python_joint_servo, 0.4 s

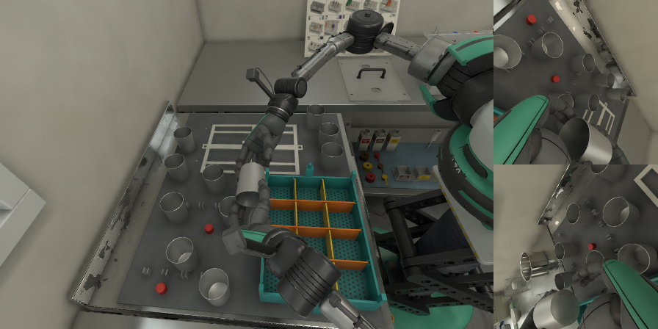R joints 113 47 -102 103 117 -24 109, 577 30 206, -1 100 0, 65 0 -76, 80, tips 15 -1 125, 24 95 126, 6 94 126, -10 41 66, -22 39 59. L joints 83 63 -63 105 108 -47 103, 578 106 206, 6 -100 -7, -64 -9 76, 50, tips 14 -14 124, 24 -79 125, 6 -79 125, -10 -43 56, -22 -42 51. Torso joints 176. Base. Camera 533 398 624, 11 -66 -74, -99 -9 -7
right.servo_j([1.974, 0.828, -1.774, 1.804, 2.049, -0.416, 1.909])
right.gripper.move(0.080)
right.move_thumb(0.015, -0.001, 0.125)
right.move_index(0.024, 0.095, 0.126)
right.move_middle(0.006, 0.094, 0.126)
right.move_ring(-0.010, 0.041, 0.066)
right.move_little(-0.022, 0.039, 0.059)
left.servo_j([1.444, 1.107, -1.095, 1.837, 1.894, -0.820, 1.797])
left.gripper.move(0.050)
left.move_thumb(0.014, -0.014, 0.124)
left.move_index(0.024, -0.079, 0.125)
left.move_middle(0.006, -0.079, 0.125)
left.move_ring(-0.010, -0.043, 0.056)
left.move_little(-0.022, -0.042, 0.051)
torso.move(0.176)
base.move(0.000, 0.000, 0.000)

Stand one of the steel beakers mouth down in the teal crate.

right.servo_j([1.995, 0.807, -1.785, 1.792, 2.036, -0.430, 1.931])
right.move_thumb(0.015, 0.000, 0.125)
right.move_index(0.024, 0.094, 0.126)
right.move_ring(-0.010, 0.041, 0.065)
right.move_little(-0.021, 0.039, 0.059)
left.servo_j([1.439, 1.103, -1.092, 1.830, 1.906, -0.820, 1.788])
left.gripper.move(0.035)
left.move_thumb(0.016, -0.037, 0.120)
left.move_index(0.023, -0.068, 0.124)
left.move_middle(0.006, -0.067, 0.122)
left.move_little(-0.021, -0.041, 0.052)
